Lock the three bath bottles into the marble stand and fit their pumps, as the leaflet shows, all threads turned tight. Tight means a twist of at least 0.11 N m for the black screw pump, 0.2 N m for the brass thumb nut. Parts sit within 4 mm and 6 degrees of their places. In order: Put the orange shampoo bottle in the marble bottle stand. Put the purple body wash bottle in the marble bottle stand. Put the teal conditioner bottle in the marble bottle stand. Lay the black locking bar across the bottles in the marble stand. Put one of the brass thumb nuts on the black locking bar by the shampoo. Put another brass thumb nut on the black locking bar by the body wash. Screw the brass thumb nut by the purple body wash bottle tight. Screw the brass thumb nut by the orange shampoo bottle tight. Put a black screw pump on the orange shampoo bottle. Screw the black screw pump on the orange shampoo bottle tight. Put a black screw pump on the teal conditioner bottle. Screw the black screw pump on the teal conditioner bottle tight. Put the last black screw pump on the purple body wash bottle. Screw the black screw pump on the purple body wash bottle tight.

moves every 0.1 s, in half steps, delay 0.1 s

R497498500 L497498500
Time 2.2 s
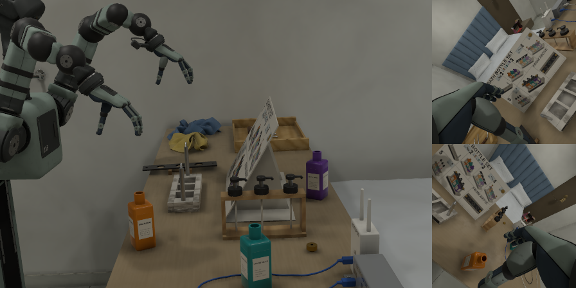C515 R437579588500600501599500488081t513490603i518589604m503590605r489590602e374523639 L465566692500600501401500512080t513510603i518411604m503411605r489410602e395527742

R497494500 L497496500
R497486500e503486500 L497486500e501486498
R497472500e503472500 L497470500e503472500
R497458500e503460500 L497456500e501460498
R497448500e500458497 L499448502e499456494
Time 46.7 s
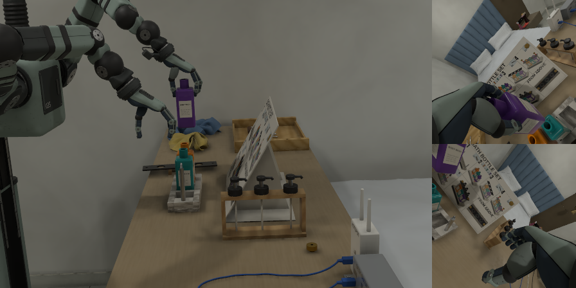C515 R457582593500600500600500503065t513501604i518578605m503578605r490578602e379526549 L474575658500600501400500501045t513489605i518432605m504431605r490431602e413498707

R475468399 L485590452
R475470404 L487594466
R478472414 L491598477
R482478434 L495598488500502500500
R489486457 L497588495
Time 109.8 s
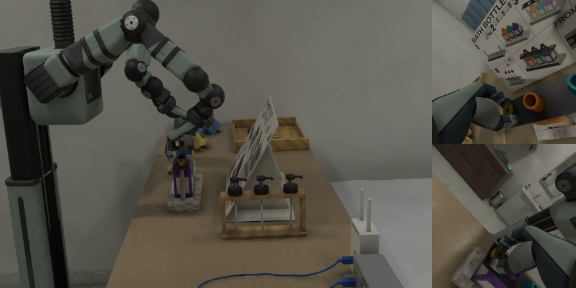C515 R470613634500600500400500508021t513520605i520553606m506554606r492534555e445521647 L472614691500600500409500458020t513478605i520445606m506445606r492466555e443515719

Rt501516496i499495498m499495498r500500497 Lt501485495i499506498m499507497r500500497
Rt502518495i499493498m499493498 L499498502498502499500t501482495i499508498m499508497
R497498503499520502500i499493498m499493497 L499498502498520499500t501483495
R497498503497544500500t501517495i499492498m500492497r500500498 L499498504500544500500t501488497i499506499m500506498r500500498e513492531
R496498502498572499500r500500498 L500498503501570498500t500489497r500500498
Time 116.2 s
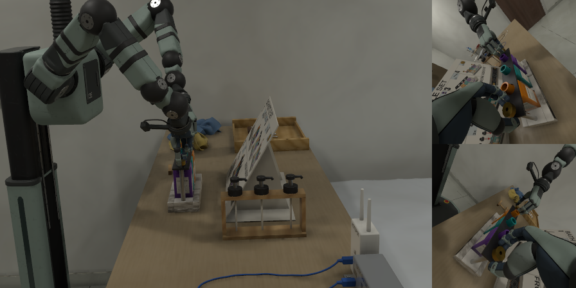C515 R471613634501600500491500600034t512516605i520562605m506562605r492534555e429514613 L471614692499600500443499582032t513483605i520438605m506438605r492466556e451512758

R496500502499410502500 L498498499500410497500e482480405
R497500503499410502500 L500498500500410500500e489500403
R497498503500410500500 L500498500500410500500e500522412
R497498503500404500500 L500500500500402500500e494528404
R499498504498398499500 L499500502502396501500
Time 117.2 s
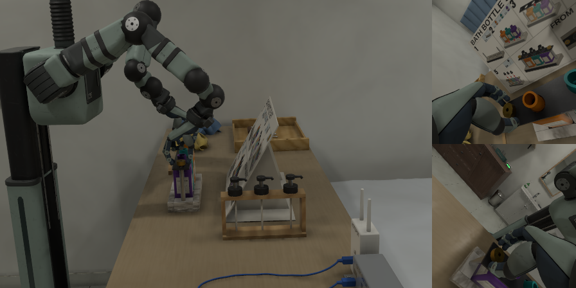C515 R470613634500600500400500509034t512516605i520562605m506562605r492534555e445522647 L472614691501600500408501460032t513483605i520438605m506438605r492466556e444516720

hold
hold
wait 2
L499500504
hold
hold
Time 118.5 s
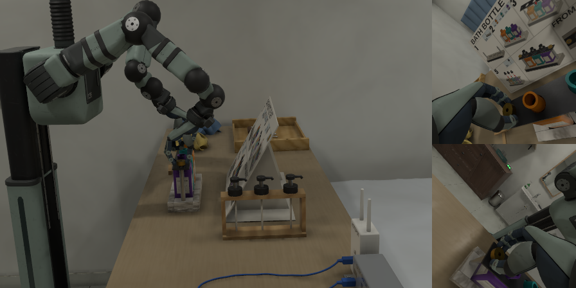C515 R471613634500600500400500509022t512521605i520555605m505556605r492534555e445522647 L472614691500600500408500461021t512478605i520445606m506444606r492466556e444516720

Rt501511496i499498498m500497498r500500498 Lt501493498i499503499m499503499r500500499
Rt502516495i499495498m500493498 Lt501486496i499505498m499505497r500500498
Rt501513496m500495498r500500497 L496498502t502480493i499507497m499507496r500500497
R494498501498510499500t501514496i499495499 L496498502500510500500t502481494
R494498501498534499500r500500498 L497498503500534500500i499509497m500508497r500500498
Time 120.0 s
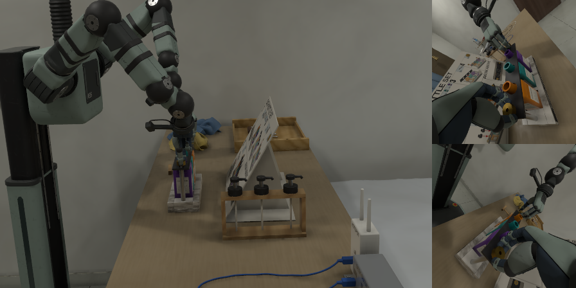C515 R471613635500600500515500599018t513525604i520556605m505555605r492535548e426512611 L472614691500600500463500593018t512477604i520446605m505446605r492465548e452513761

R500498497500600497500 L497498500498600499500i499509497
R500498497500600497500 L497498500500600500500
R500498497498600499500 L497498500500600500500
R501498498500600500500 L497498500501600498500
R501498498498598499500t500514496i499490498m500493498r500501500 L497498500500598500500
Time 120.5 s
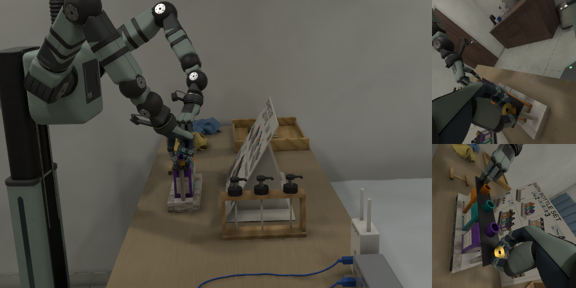C515 R471613634499600500587501549018t514525604i520556605m505554604r492536547e418505611 L471614692500600500550500587018t512476604i521447605m505446605r492465547e456519755

R501498498500596497500 L497498500500594500500
R502498501500592497500e528482573 L497498503500590500500
R502498501501586498500e533490579 L497498503500584500500
R502498501501582498500t501517495m500496499 L497498500501580498500t501485496i498508498m500507497r499499499
R502498501500574500500 L497498500501574498500t501488497i498506498m501506498
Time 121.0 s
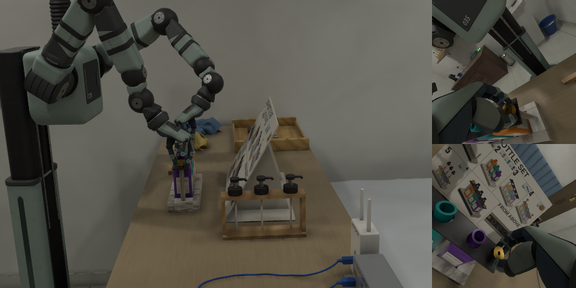C515 R471613634500600501595500470017t512523604i520554605m505552604r492536547e425500632 L472614692500600500597500524018t513476604i521446605m505446605r492464547e456524736

R500498503500568500500 L496498502500566500500t500487497i498507498
R502498501498550499500 L496498502500548500500t500487497
R502498501498526499500 L497498500500524500500t500487496i499506498
Rt504517495i499494498m500496498 Lt500485496i499507498
hold
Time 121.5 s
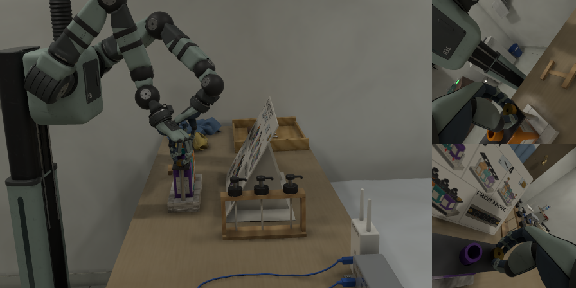C515 R470613634501600500579499438017t510523604i520553605m505553605r492536547e429501648 L472614692500600500599500489018t513477605i520446605m506446606r491464546e454525727

hold
Rt503509498i499497499m500498499 Lt500492498i499504499m500503499
Rt499500500i499500500m500500501 Lt500501500i499500500m500501500
Rt500499500i500501500m500501500 Li500499500m500499500
hold
Rt500501500i500501500m500501500 Lt500500499i500499500m500498500
Rt501500500i500502500m500502500 Lt500501500i500499500
Rt501497499i500505500m500506500 Lt500505500i500495500m500494500
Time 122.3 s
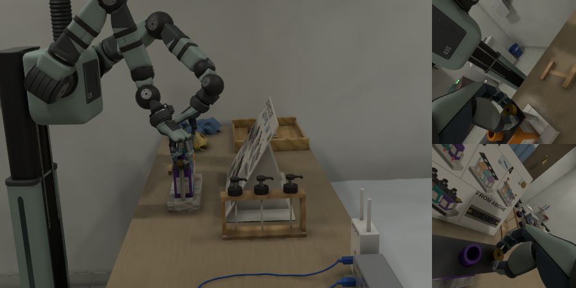C515 R471613634501600500579499438022t510520605i520555605m505554605r492536547e429501648 L472614692500600500599500489023t513480605i520445606m506444606r491464546e454525727

Rt502495499i500507500m500508500r500499504 Lt500506500i500494500m500493500r500501504
Rt503495499r500498505 Lt500503500
Rt502498500r500498506 Li500497500m500498500r501501504
Rm501501500r500499504 Lr501501505
Rt500501500r500499503
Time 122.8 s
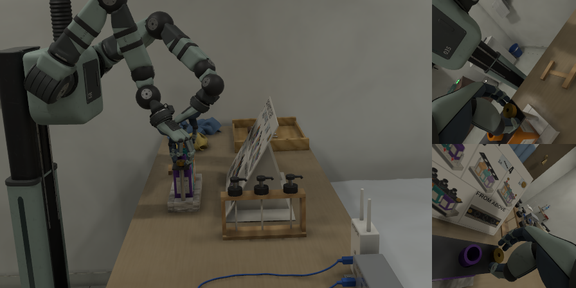C515 R471613634501600500579499438034t512515604i520562605m505562605r492534553e429501648 L472614692500600500599500489034t513484605i520438606m506437606r491465551e454525727

R496498502500486500500t500501500 L497500503500486500500r500501504
R497498500500460500500r500500501 L497500503500460500500
R497498500500438500500r500500501 L499500502500440500500
R497500500500428500500 L499498502500428500500
R496500499499422502500e465510383 L497498500500424500500e514490577
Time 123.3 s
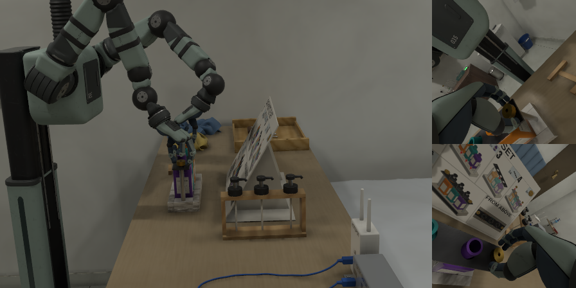C515 R471613634500600500594500466034t513516604i520562605m506562605r492534555e425500631 L472614692500600500598500520033t513484605i520438606m506437606r492466555e456523737

R496500499497416500500e469512415 L496498502500418500500
R497498500498410499500e480516437 L497498503500414500500
R499496502500404500500 L499498504500410500500
R497498503500396500500 L499498502500400500500
R496500502500390500500 L498498499500394500500
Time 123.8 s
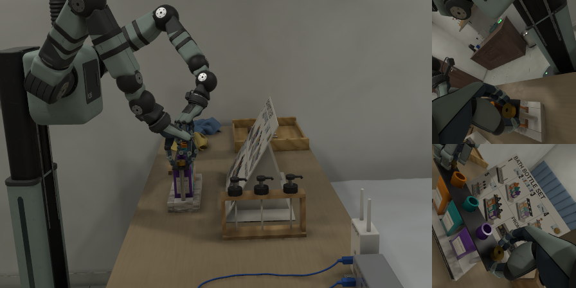C515 R471613635500600500590500544033t513516604i520562605m506562605r492534556e419504612 L471614692500600500555500584033t513484605i520438606m506437606r492466555e456519757

R496500499500388500500 L498498499500392500500
R497500500500388500500 L500498500498392499500
R499500502500386500500 L500498500498390499500m499500499e487480500
R497500503500392500500 L500498500500394500500
R496498502499402502500 L500498500500404500500e487476440
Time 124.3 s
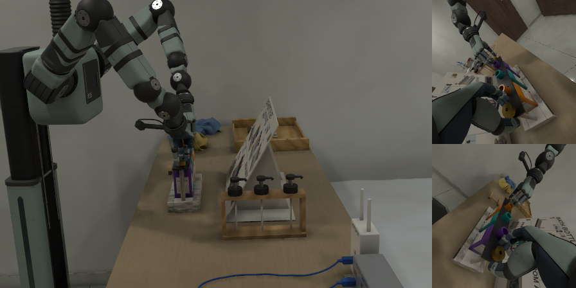C515 R471613634501600500510500600033t513516604i520562605m506562605r492534556e429513613 L471614692500600500460500592033t513484605i520438606m505438605r492466555e452513760

R494498501499408502500 L498498499500410500500e485478418
R495500503500408500500 L498498499500410500500e491496410
R497500503500406500500 L499500502501406498500e501518408
R499498504499402502500 L500500500500402500500e494524397
R499498504499394502500 L500498500500396500500
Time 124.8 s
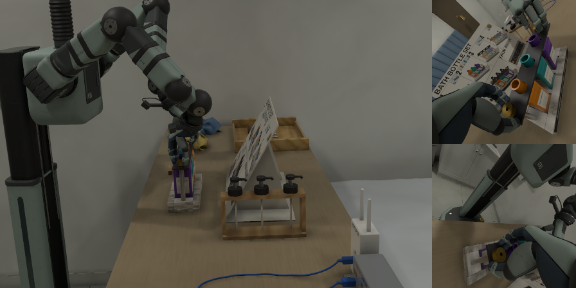C515 R470613634501600500430500572033t513516604i520562605m506562605r492534556e441520628 L472614692500600500405500532033t513484605i520438606m505438605r492466555e450513738

R497498503500400500500 L499498502501400498500
R497498503500416500500 L496498502501416498500
R496496505500444500500 L496500502500442500500
R498498506500474500500 L499500502500472500500
hold
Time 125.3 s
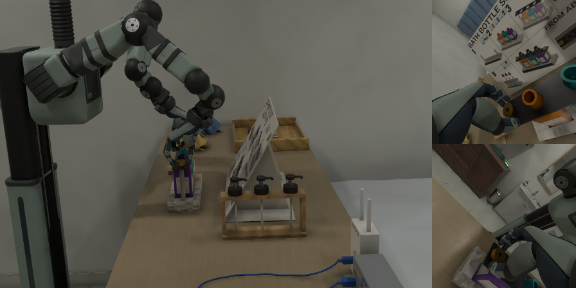C515 R470613634500600500400500508033t513516604i520562605m506562605r492534556e446523648 L472614692500600500407500462033t513484605i520438606m505438605r492466555e445516721

hold
hold
R497498500
hold
R497498500
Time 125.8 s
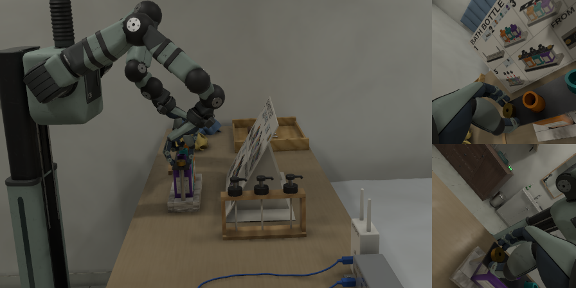C515 R471613634500600500400500507033t513516604i520562605m506562605r492534556e446523648 L472614691500600500408500461033t513484605i520438606m505438605r492466555e445516721

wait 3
Rt500503500i500497500m500497500 Lt500495500i500504500m501503501
Rt500506500i500494500m500493500 Lt500492500i500508500m501506501
Rt500509500i500491500m500490500 Lt500489500i500508500m500509500
Rt500509500i500496500m500495500 Lt500495500i500506500m500506500
Rt500498500i500495500m500495500 Lt500499499
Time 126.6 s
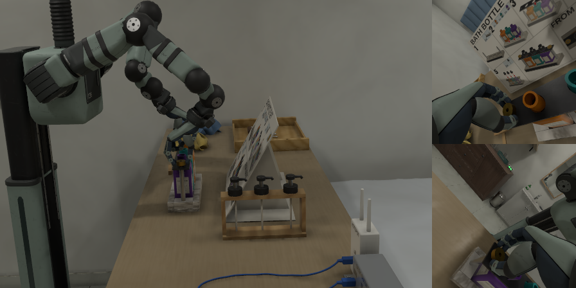C515 R471613634500600500400500507021t513521604i520555605m506555605r492534556e446523648 L472614691500600500408500461020t513477605i520445606m505444606r492466555e445516721

Rt500502499i500499499m500498499 Lt500493498i499503499m500503498r500500499
Rt501508498i499496499m499495498r500500498 L497500503t501486496i499506498m500506497r500500497
Rt501516496i499495498m499493497 Lt502481494i499508497m499508496
R499498502500512500500t501517495i499494498m499492497r500500497 L497498503500512500500
R496498502500536500500i499493498m500491496 L497498503500536500500i499508498m499509497r500500498
R496498502498564499500r500500498 L499498502500562500500m500509497r500500498
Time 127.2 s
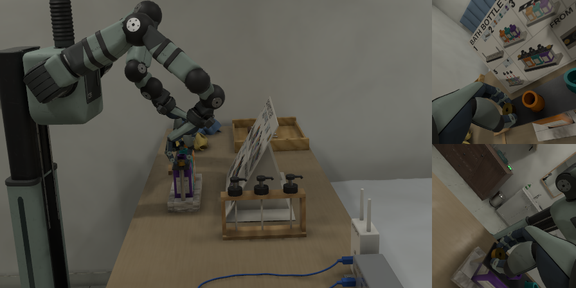C515 R471613634500600500401500514018t513523604i520553604m505554605r492534553e446523644 L472614691500600500405500467017t514476604i520447605m505445605r492466553e445515723

R496500502498586499500r500500498 L499498502500582500500t500483495r500500498
R497500500500596500500r500500498 L497498503498592499500
R497498500500598500500 L497500503498594499500t499483494i498508497r500500498e530494611
R500500500500598500500r500500498 L499500502500594500500e514488602
R500500500500598500500 L499500502499594502500e500484585
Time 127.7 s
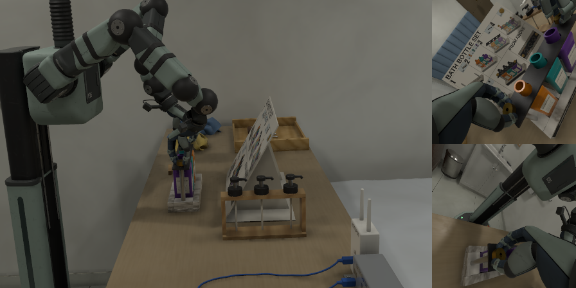C515 R470613634500600500440500580017t511523604i520552605m506555605r492534550e437518622 L472614691500600500409500542017t514476604i520447605m505446605r492466550e450511745

R500498497500598500500 L499498502497596500500m500508497r500499498
R500500497500600500500t503515496m499490496r500501498 L499498502497598500500
R500500497498600499500 L500498503497598500500
R501500496498602499500 L499498502498600499500
R499500494498602499500 L499498502500600500500t498483495r500499499
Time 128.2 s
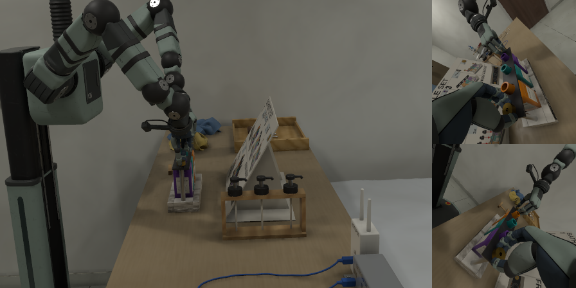C515 R470613635500600500525500597017t513524604i520553605m505555605r492535548e424510611 L472614692500600500473500596017t514476604i520447605m505446605r492465547e453515762

R499500494498602499500r500501499 L499498502500600500500
R499500494498602499500 L500500500500600500500
R499500494498602499500 L500500500500598500500
R499498494497600500500e515470564 L499500502500596500500
R499498494497592500500 L499500502500590500500
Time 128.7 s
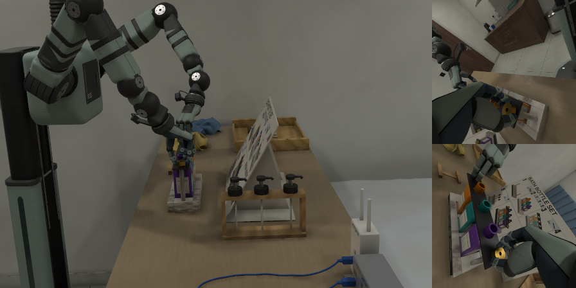C515 R470613635500600501592500539018t514524604i520553605m505555605r492536547e420502617 L472614692500600500558500581017t513476604i520447605m505445606r492464547e457520752

R500498497498586499500e532478599 L499498502500584500500
R500498497498582499500 L497498500501580498500
R498498499498580499500t498512496i499494498m500492497r499501500e535496625 L498500499501578498500
R497498500498576499500t498511497i499495499m500493498 L497500500501574498500
R497500500498568499500t498510497 L497498500500566500500
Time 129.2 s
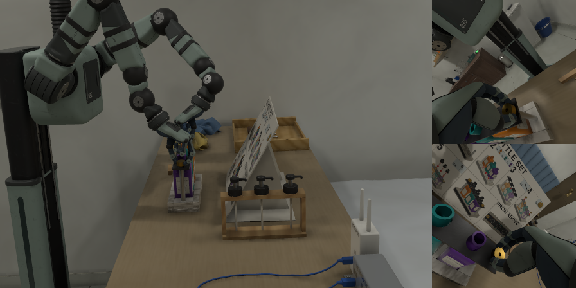C515 R471613634500600501593500464018t513523604i520553605m505554605r491536546e427499645 L472614692500600499598500520017t512476604i520447605m505445606r492464547e456524733

R497498500500554500500i499496499 L497498500500552500500
R497498500500530500500 L496498499500528500500
L496498499501508498500
hold
hold
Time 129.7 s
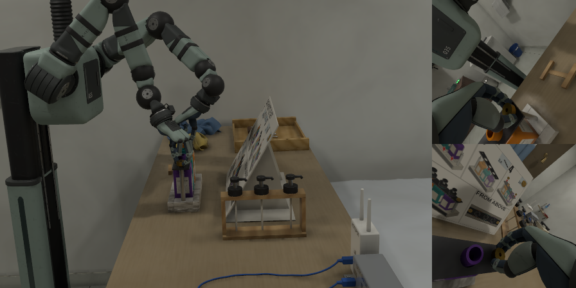C515 R471613634500600500578500437018t512523604i520552605m506554606r491537547e428501656 L472614692500600500599500489017t512476604i520447605m505445606r492464547e454525727

Rt501507498i500498499m500495498 Lt500490497i500505499m500506498
Rt500501500i500499500m500499500 Lt500498500i500501500m500501500
Rt500499500i500501500m500501500 Lt500501500i500499500m500499500
hold
Rt500499500i500501500m500501500 Li500499500m500499500
Rt500499500i500501500m500501500 Lt500500499i500498500m500498500
Rt500496500i500504500m500504500 Lt500503500i499495500m500496500
Rt500494500i499509500m500507500r500498503 Lt500507500i500493500m500494500r500501504
Rt500496500i500507500m500505499r501497505 Lt500506500
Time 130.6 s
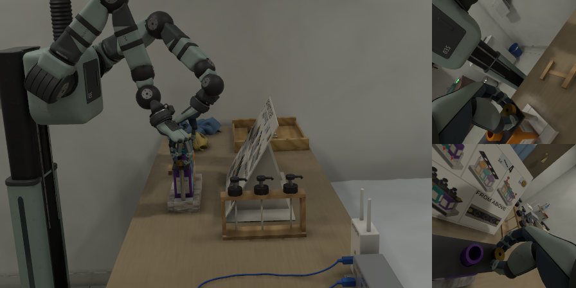C515 R471613634500600500578500437026t512519604i520557605m506558606r491536547e428501656 L472614692500600500599500490025t512480604i520443605m505441606r492464547e454525727

Ri500504500r501498506 Lt500503500r500500505
Rt501500500r500499505 Lr500501505
Rr500500504 Lt500499500m500500499r500501504
R499500502500490500500 L499500502500490500500r500501503
R497498500500466500500 L499500502500466500500
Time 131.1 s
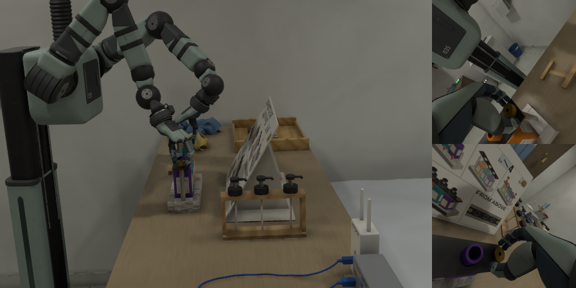C515 R471613634500600500578500438034t513516604i520562605m506562605r492534554e429501655 L472614692500600500600500490033t512484605i520438605m505438605r492466554e454525727

R496498499500442500500 L499500502500444500500
R497498497498430499500 L496498502500432500500
R497498497498426499500e476502379 L496498502500426500500e516492575
R497498497500420500500e478508401 L496498502500422500500
R497498497500414500500e486514429 L497498503500418500500
